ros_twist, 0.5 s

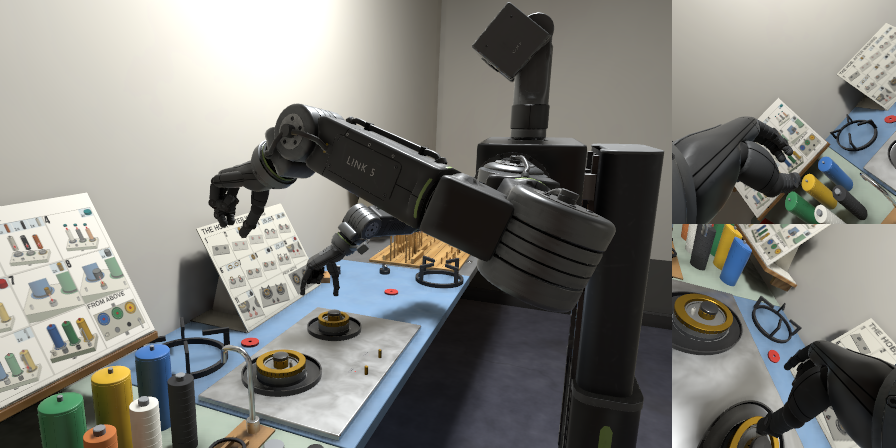R 502 -79 133, 6 2 -100, 89 45 6, 47, tips 13 -1 105, 13 80 105, 5 37 63, -8 34 56, -17 33 50. L 439 381 399, 34 -9 -94, -90 24 -35, 22, tips 13 -22 104, 20 -56 105, 5 -56 105, -8 -34 55, -18 -33 50. Base. Camera 50 998 555, 35 -91 -21, -94 -35 0

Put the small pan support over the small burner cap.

right_twist: {linear: {x: -0.039, y: -0.241, z: 0.009}, angular: {x: 0.03, y: -0.06, z: -0.48}}
right_gripper: {position: 0.047}
right_thumb: {thumb_x: 0.000, thumb_y: 0.000, thumb_z: 0.000}
right_index: {index_x: 0.000, index_y: 0.000, index_z: 0.000}
right_middle: {middle_x: 0.000, middle_y: 0.000, middle_z: 0.000}
right_ring: {ring_x: 0.000, ring_y: 0.000, ring_z: 0.000}
right_little: {little_x: 0.000, little_y: 0.000, little_z: 0.000}
left_twist: {linear: {x: 0.000, y: -0.001, z: 0.000}, angular: {x: 0.00, y: 0.00, z: 0.00}}
left_gripper: {position: 0.021}
left_thumb: {thumb_x: 0.000, thumb_y: 0.000, thumb_z: 0.000}
left_index: {index_x: 0.000, index_y: 0.000, index_z: 0.000}
left_middle: {middle_x: 0.000, middle_y: 0.000, middle_z: 0.000}
left_ring: {ring_x: 0.000, ring_y: 0.000, ring_z: 0.000}
left_little: {little_x: 0.000, little_y: 0.000, little_z: 0.000}
cmd_vel: {linear: {x: 0.000, y: 0.000}, angular: {z: 0.000}}
